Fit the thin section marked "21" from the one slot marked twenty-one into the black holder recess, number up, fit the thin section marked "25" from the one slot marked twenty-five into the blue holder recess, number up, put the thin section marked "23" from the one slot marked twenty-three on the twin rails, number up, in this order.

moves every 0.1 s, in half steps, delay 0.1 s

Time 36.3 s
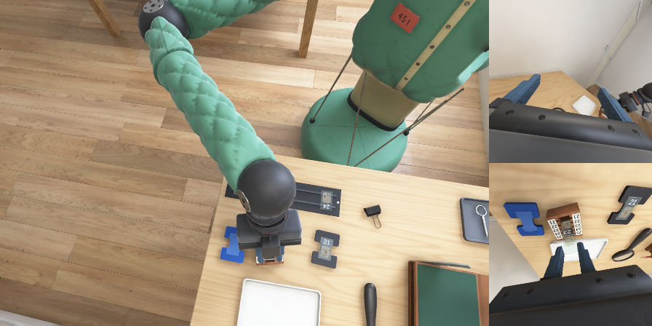C570 R505651251503590456600500507026e445626385 L584608204410507458457482588110e755609263

R500466502500502500500
R500470502501514494500
R500480502501528486500
R500488502500546478500
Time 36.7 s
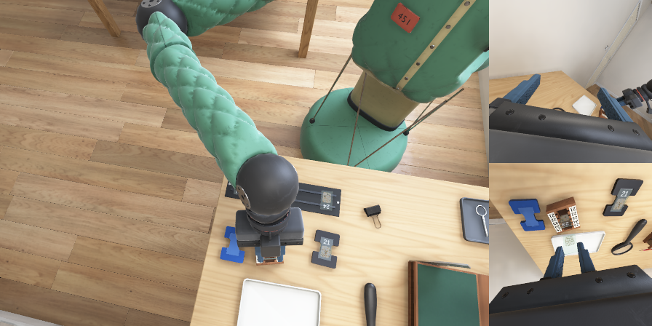C570 R505645251503590456600497500026e445623384 L584608204410507458457482588110e755609263

R500494504501564470500
R500496504502580460500
R500496502504592453500
R500498502504596453500
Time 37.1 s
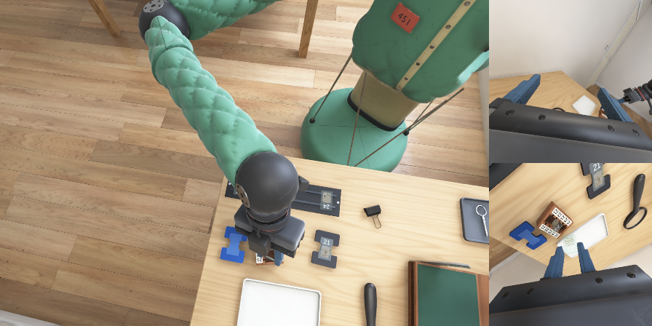C570 R505644251503590456583473451026e446626383 L584608204410507458457482588110e755609263

R502498502504598453500
R502498502501598452500
R500496502501598452500e511540487
R498498504504596453500
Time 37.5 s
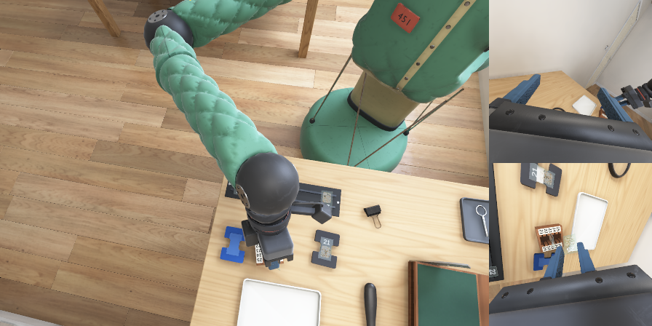C570 R505644251504590456515456411026e447631382 L584608204410507458457482588110e755609263

R498496504504596453500
R500498504502588458500
R502496504501572466500
R501496510494554476500
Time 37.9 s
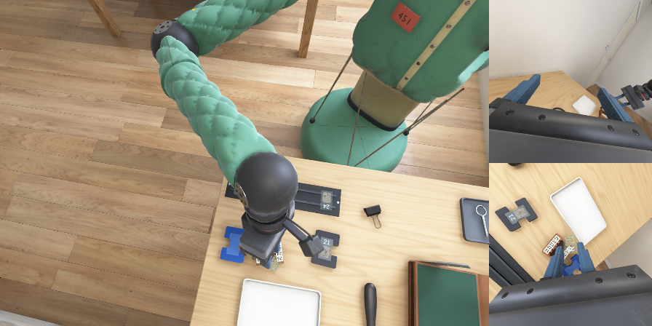C570 R505644251503590456443466425026e448638381 L584608204410507458457482588110e755609263

R500498518485538485500
R497498532481530490500
R496498545481528490500
R497500557481528490500
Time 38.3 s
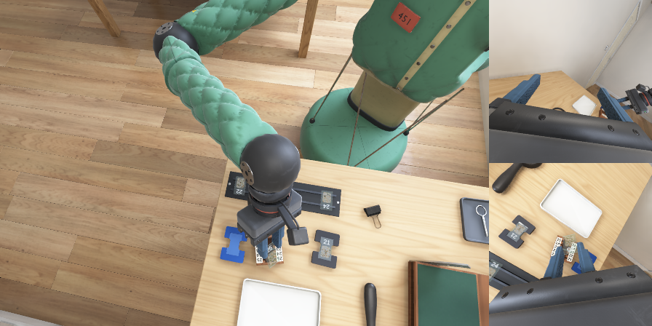C570 R505644256500584446421467449026e447644386 L584608204410507458457482588110e755609263

R498506566481526488500
R497510579481526488500
R496514585481526486500
R496520585481524486500
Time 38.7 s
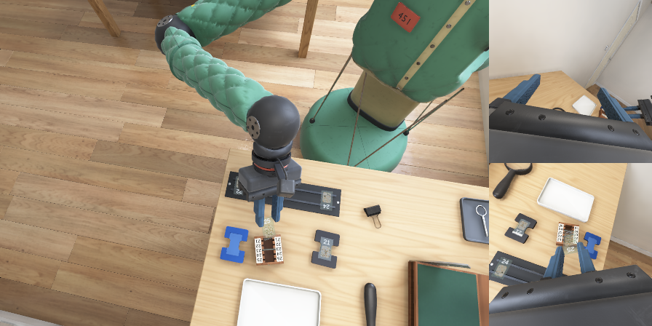C570 R504646271495576435410469471026e444652401 L584608204410507458457482588110e755609263

R496524583481524486500
R497528575480524484500
R496532565478524484500
R497536551478522484500
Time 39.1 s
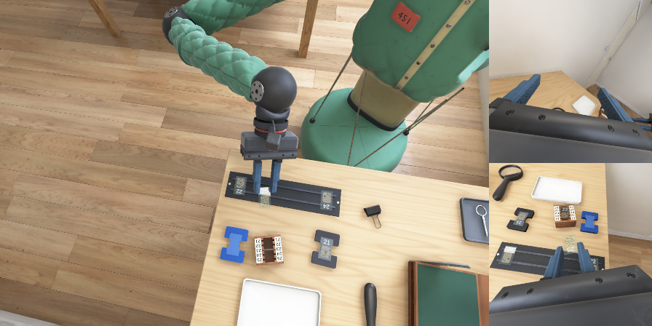C570 R503652288490566426403478493026e443664422 L584608205410507458457482588110e755609263

R500536538478520482500
R500532526478520482500
R500528518476520482500
R499520510480516484500
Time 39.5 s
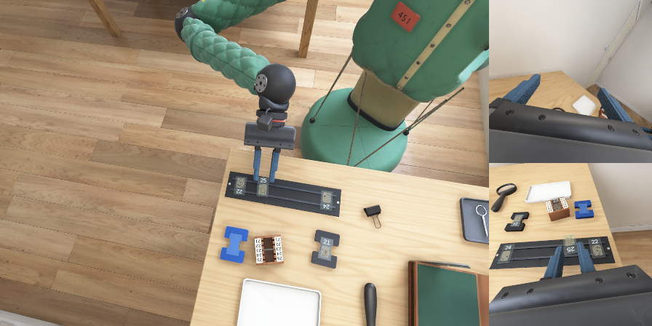C570 R503660295486555417401491511026e447677437 L584608204410507458457482588110e755609263

R500514504485512489500
R500506502491506495500
hold
hold
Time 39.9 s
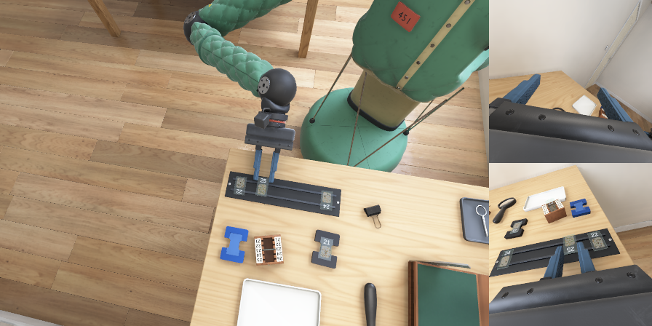C570 R503663296484548414402500518026e452686442 L584608204410507458457482588110e755609262

hold
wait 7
R500504500502502500500
R500510500
R500510502
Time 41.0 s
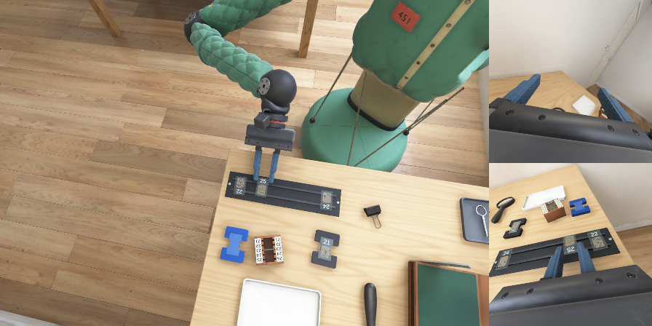C570 R503664295483549415402500519026e452686441 L584608204410507458457482588110e755609262

R500508502500500498500
R500504502
R500502502500500500500
hold
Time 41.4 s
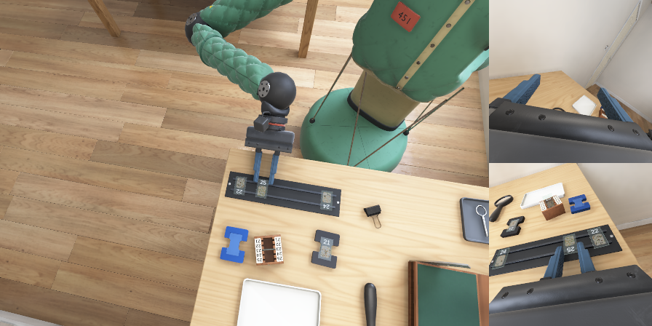C570 R503666295484549415402500519026e453687442 L584608204410507458457482588110e755609262

hold
hold
R500498504500500500510
R500498504500500500507
hold
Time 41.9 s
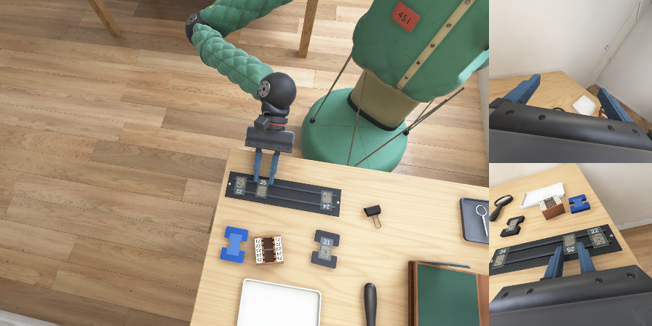C570 R503666295483549414402500519034e453687442 L584608204410507458457482588110e755609262

hold
R498496500508500499500
R498492498522500496500
R500488496531500493500
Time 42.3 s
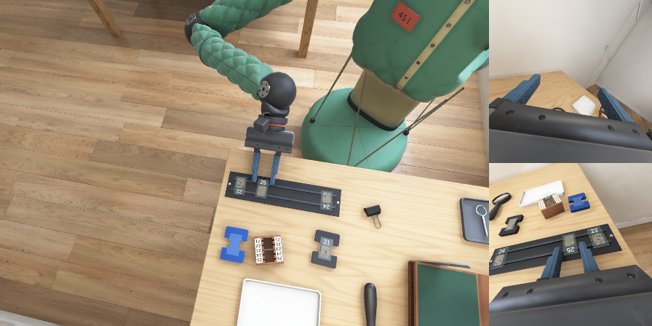C570 R502666295484553417402500519033e452687441 L584608204410507458457482588110e755609262

R499488494533500493500
R499492494533500493500
R499494494535500493500
R499496494535500493500
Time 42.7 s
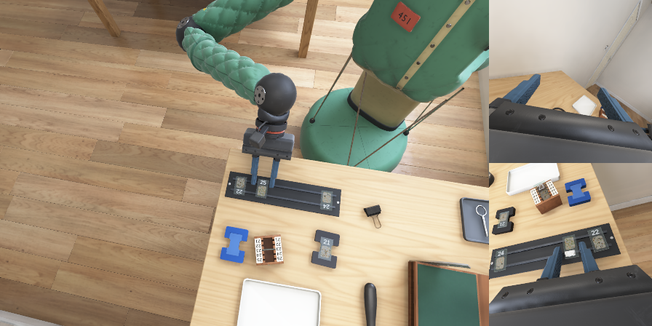C570 R502665293487573433402500519033e448679428 L584608204410507458457482588110e755609262

R499498492533500493500
R497502494533500493500
R499504494533500493500
R500506496535500493500e497462444
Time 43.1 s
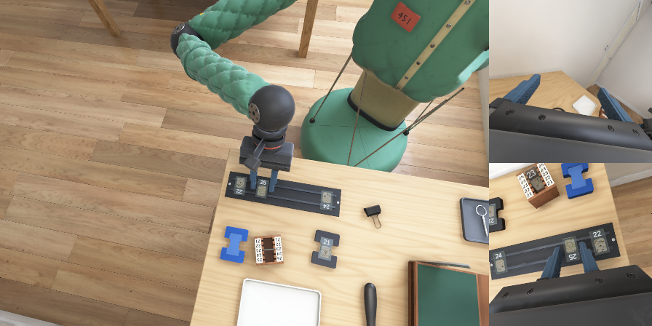C570 R502665291491588454402500519033e447672415 L584608204410507458457482588110e755609263

R500506498533500493500e490444453
R498504500526500496500e487444469
Re491462487
R500498504
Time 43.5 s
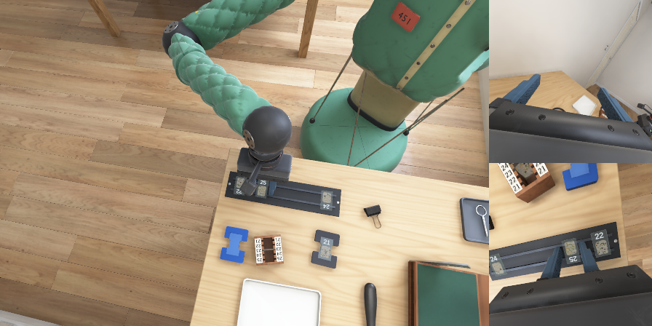C570 R502667290495596474402500519033e445661406 L584608204410507458457482588110e755608263

R500498504500500500500
R500498502
hold
R500498502500500500488
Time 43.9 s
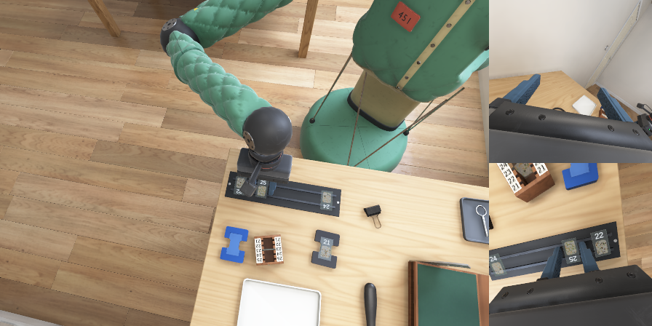C570 R502667291495597474402500519033e444659405 L584608204410507458457482588110e755608263

hold
hold
hold
hold
R500498502500500500493
R500498502500500500504
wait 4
R500486502e494480497
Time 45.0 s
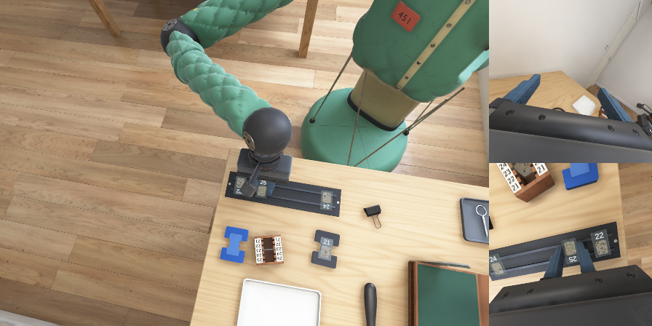C570 R502667291495597475402500519026e445659405 L584608204410507458457482588110e755608263

R498476500e489462495
R493464489e489448487
R486458475e494456476
R471464452
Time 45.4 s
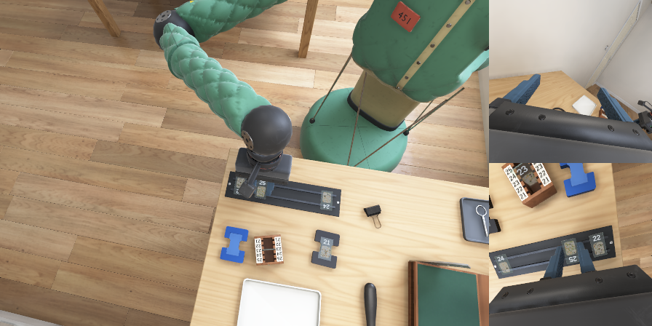C570 R501662288495597475402500519026e442651405 L584608204410507458457482588110e755608263

R462478433
R456488422
R459500424498498500500
R463508431
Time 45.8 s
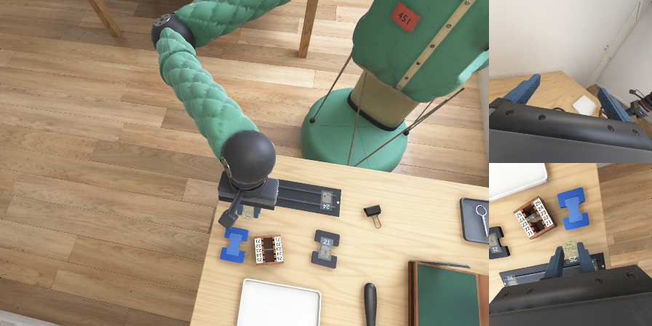C570 R493658273496597475402500519026e444646396 L584608204410507458457482588110e755609262

R466512441
R474518456
R483522471
R490520483
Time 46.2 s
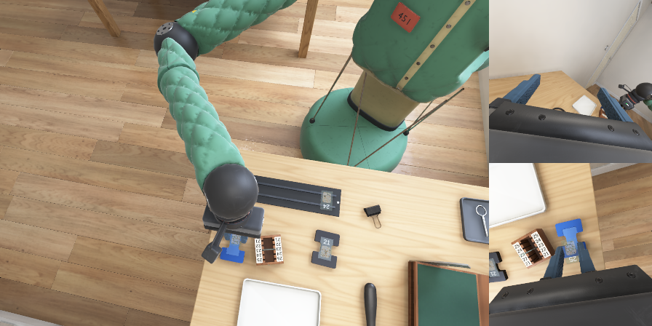C570 R486662261496597475402500518026e447646388 L584608204410507458457482588110e755608263

R495514492
R498506500
hold
hold
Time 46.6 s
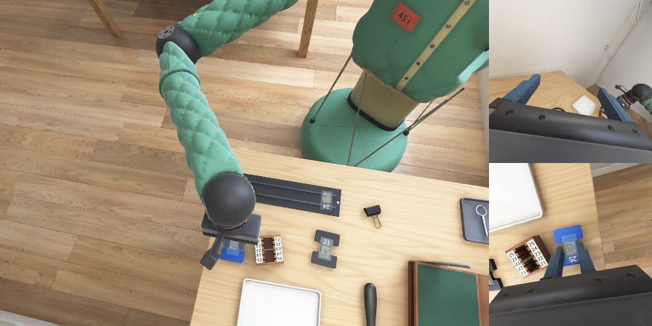C570 R485665259495597474402500518026e447648387 L584608204410507458457482588110e755608263

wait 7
R500500496
R497502492500502500500
R497504494
R500506498
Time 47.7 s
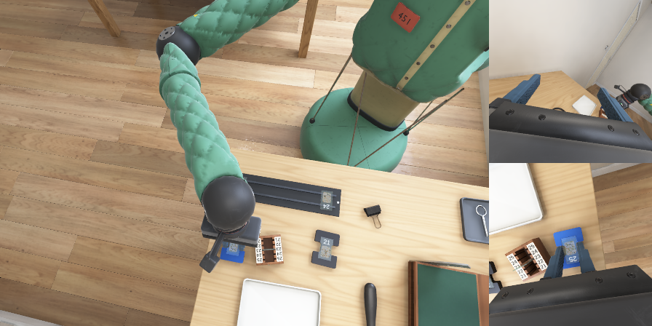C570 R485666258495597475402500519026e448648387 L584608204410507458457482588110e755608263

R500506500
R500504502
hold
hold
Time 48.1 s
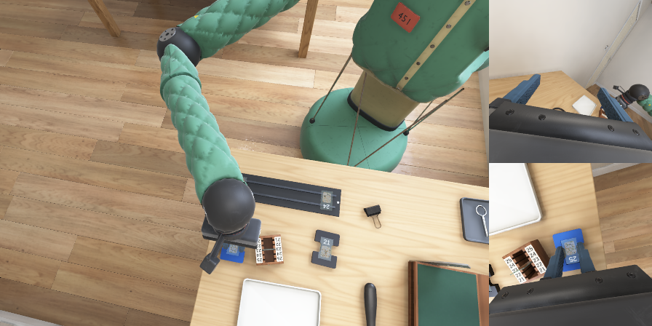C570 R485667257495597475402500519026e448648386 L584608204410507458457482588110e755608263

R500498502
hold
hold
R500498502500500500510
R500498502500500500507
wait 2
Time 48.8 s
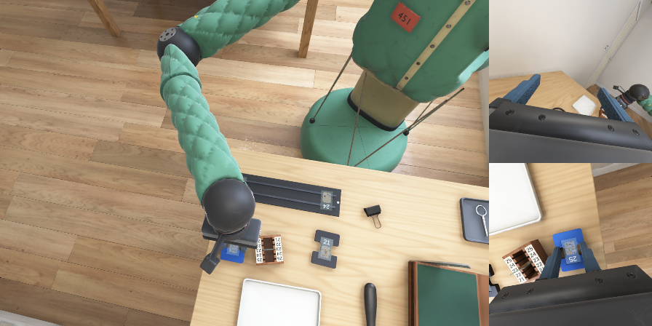C570 R485667257495597475402500519036e448648386 L584608204410507458457482588110e755608263

hold
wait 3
R500490502
R500480502498498500500
R500464504490496501500
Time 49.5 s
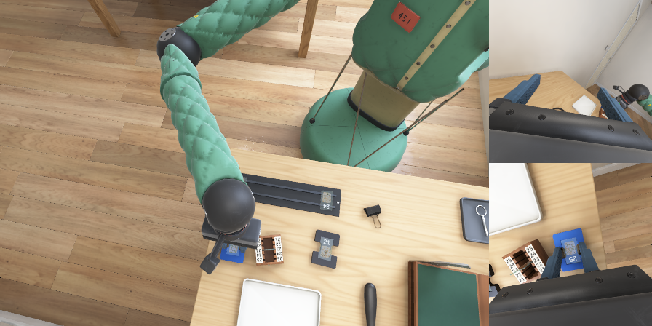C570 R485667257495597475402500519033e448648386 L584608204410507458457482588110e755608263

R502450504482494500503
R510436503474490498500
R520432500468486499500
R540440498466486501500
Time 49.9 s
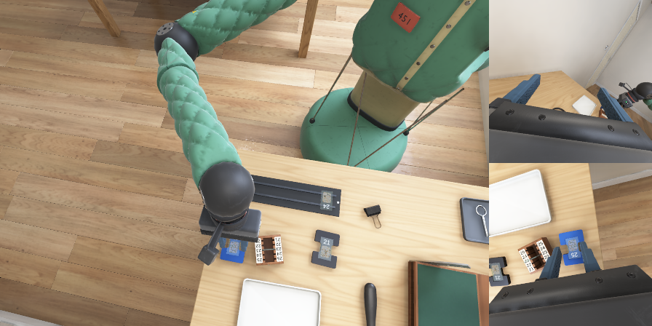C570 R486657257497593463401502514036e446647390 L584608204410507458457482588110e755608263

R556454497464488501500
R564474496464488501500
R558494497464488501500
R546508498464488503500
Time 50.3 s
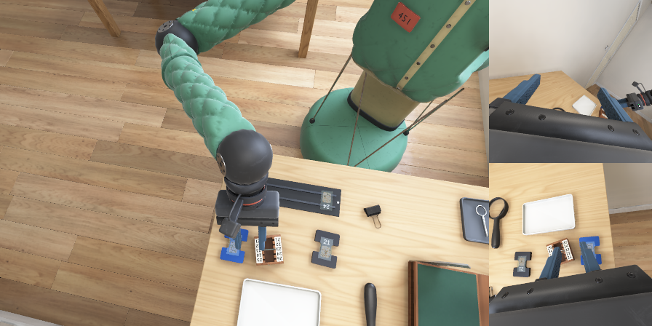C570 R497648256501580440400504503036e445651394 L584608204410507458457482588110e755608263

R534516499464488503500
R518516500468490503500
R508514501474492502500
R504508502484496502500
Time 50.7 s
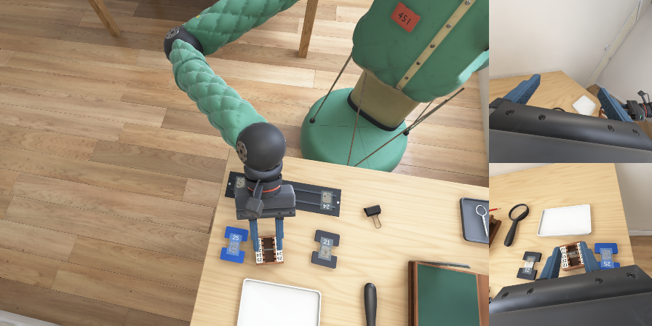C570 R504651256505563422400501495036e447663402 L584608204410507458457482588110e755609263

hold
hold
hold
hold
hold
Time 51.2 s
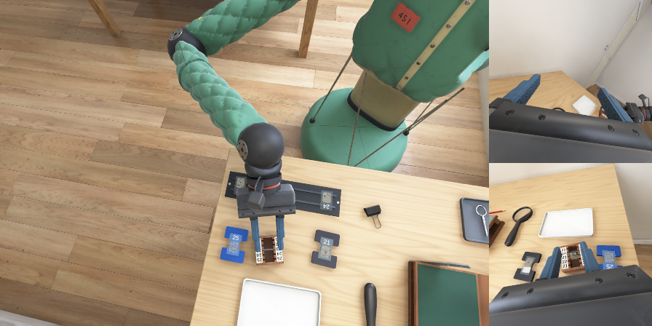C570 R505652256506557418400500493036e447667404 L584608204410507458457482588110e755608263

hold
R500502504
R500508504
R498514504
R498518504500500500497
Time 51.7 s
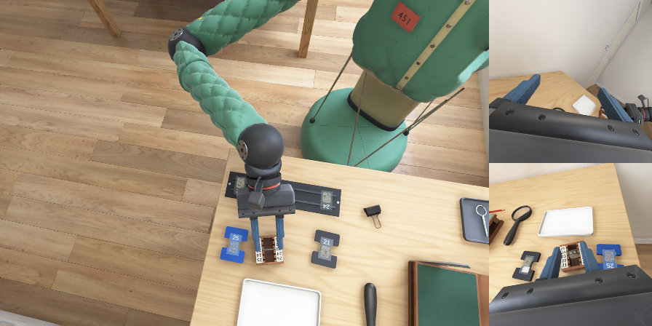C570 R505654256506557418400500493036e448667405 L584608204410507458457482588110e755609263

R500518504
R500514502
R500510502
R500506502
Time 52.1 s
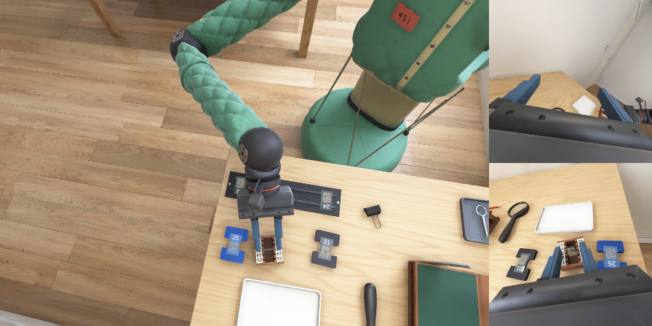C570 R505658256506557418400500493033e448670406 L584608204410507458457482588110e755609263

hold
hold
R500498504500500500488
hold
hold
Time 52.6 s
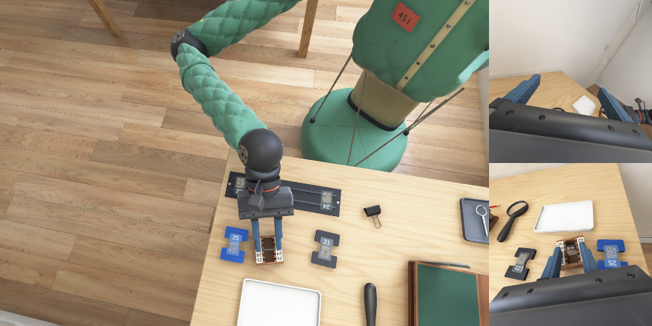C570 R505659256506557418400500493033e448670407 L584608204410507458457482588110e755609263

hold
R500496502
R500496502500500500493
R500496502500500500504
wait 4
R500494502
R500490502
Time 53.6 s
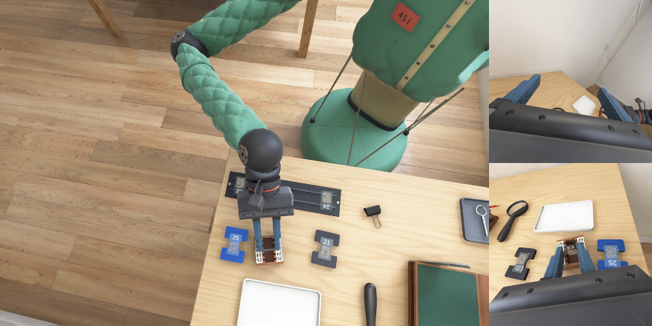C570 R505659256506558418400500493026e448670406 L584608204410507458457482588110e755609263

R500486502
R500482504
R500476504
R500474502
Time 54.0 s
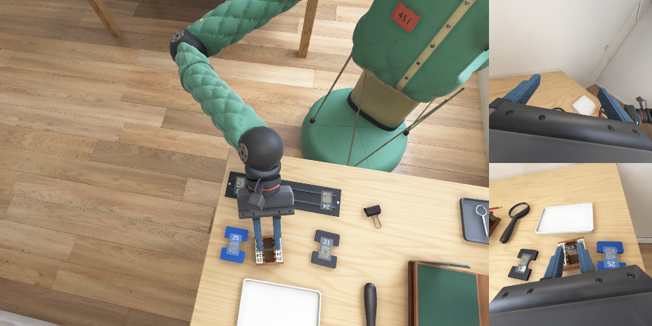C570 R505656256506558418400500493026e448669406 L584608204410507458457482588110e755609263

R500472502
R500472502
R500472504
R500478504498498504500
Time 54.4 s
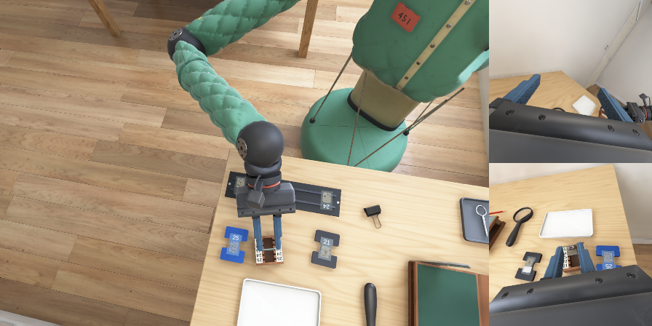C570 R505651256506558418400500493026e447666404 L584608204410507458457482588110e755609263

R500486502498482526500
R500494502497464551500
R498496502495448571500e475432512
R500496504494440583500
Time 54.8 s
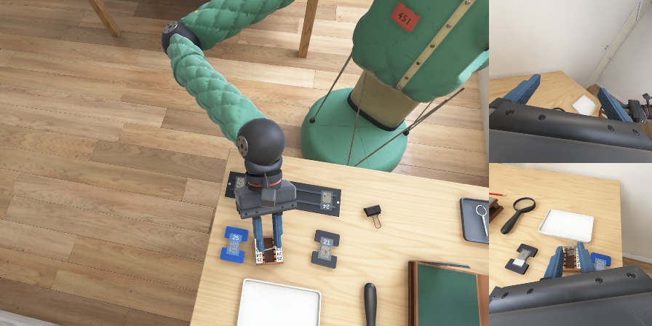C570 R505649256506557418407474475026e445660405 L584608204410507458457482588110e755609263

R500496504494438589500
R500498504496438587500
R500496502494438589500
R500496502494438589500e486422503
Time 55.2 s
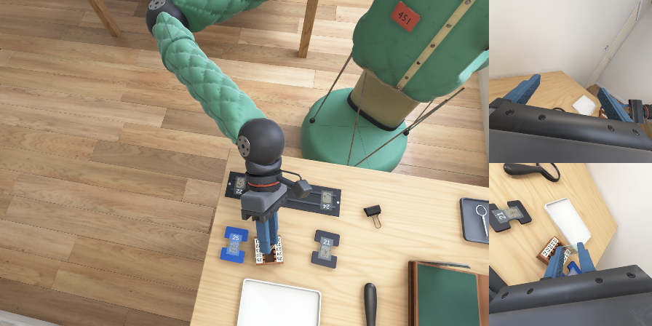C570 R505648256506557418463425445026e440643407 L584608204410507458457482588110e755608263

R500496504494438589500
R500496504496440585500
R500496504497446577500
R498496504498454566500
